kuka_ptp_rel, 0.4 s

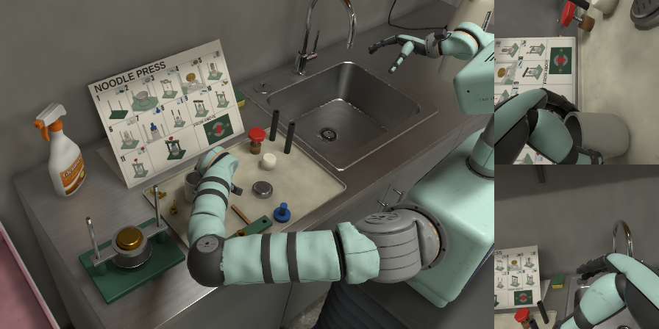R joints -15 92 36 136 -115 52 -98, 397 -273 344, 34 73 -60, 92 -40 3, 81, tips 13 -10 103, 18 89 104, 3 90 105. L joints 56 58 -62 98 60 -55 22, 564 219 68, 31 29 -91, -67 74 0, 51, tips 13 -7 105, 17 -70 105, 3 -70 105. Torso joints 339. Base. Camera -88 760 996, 47 -53 -71, -69 -72 8

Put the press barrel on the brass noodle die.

L: PTP_REL {A1 8.00, A2 5.10, A3 2.23, A4 4.58, A5 12.67, A6 -7.99, A7 0.27}
L: GRIP(36.3)
